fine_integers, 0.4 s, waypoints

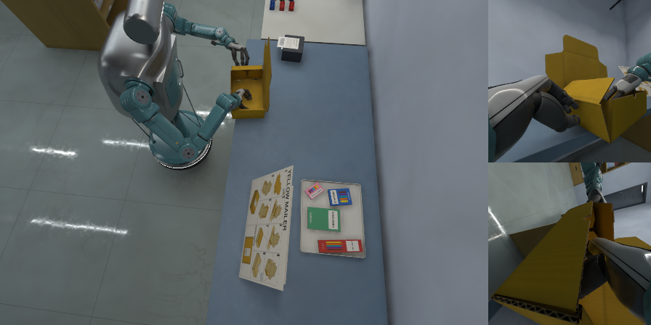R 532 -22 799, 51 7 -85, -5 100 5, 50, tips 14 15 125, 21 79 125, 4 79 126. L 471 190 835, 28 -82 -49, -82 7 -58, 13, tips 13 -30 124, 23 -58 128, 4 -59 125. Base. Camera 646 -769 1920, -7 35 -93, 99 13 -3
53185,-2209,79858,-503,25980,900,4975,1408,1456,12450,2113,7915,12543,432,7947,12570,47051,19032,83503,13925,-20912,14120,1318,1344,-3036,12389,2262,-5760,12758,376,-5946,12537,0,0,0

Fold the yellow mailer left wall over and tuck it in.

53227,-2302,78661,-495,26157,894,5099,2409,1343,12492,2217,7967,12553,428,7938,12573,48508,17691,84659,11760,-24102,13544,5036,1429,-1466,12357,2097,-8424,12331,376,-7646,12537,0,1,0
